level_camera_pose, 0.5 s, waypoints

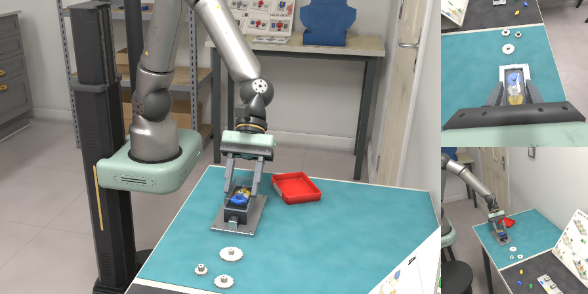R 42 478 855, -17 76 -63, -97 0 26, 47. Camera 1340, 0 41 91, 100 0 0
R511619464483576437403500526047

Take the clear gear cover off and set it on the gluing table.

R510615464483576437403500526035
